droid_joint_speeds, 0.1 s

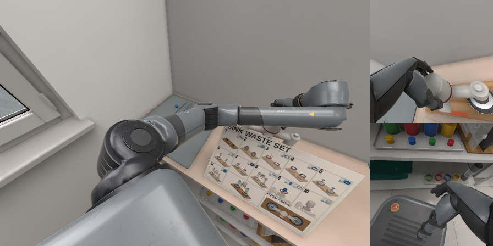R joints -14 13 -33 51 -148 15 -162, 190 -64 478, -37 37 -85, 90 -9 -43, 96, tips 17 -13 122, 29 106 123, 6 107 125, -18 107 121. L joints 62 29 -47 82 26 -111 96, 679 143 1077, 1 -1 -100, -60 -80 0, 75, tips 17 -1 123, 28 -92 125, 6 -92 124, -13 -40 66. Torso joints 710. Base. Head 54 46. Camera 97 66 1466, 41 56 -72, 81 -59 0

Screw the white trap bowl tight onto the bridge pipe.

[-0.02, -0.01, 0.03, 0.02, -0.05, 0.01, 0.01, 0.00, 0.000, 0.000, 0.000, 0.000, 0.000, 0.000, 0.000, 0.000, 0.000, 0.000, 0.000, 0.000, -0.02, 0.02, 0.01, 0.04, 0.00, -0.01, 0.00, 0.24, 0.000, -0.023, 0.000, -0.002, 0.021, 0.000, 0.000, 0.015, 0.000, 0.000, 0.000, 0.000, 0.000, 0.000, 0.000, 0.00, 0.00, 0.00]
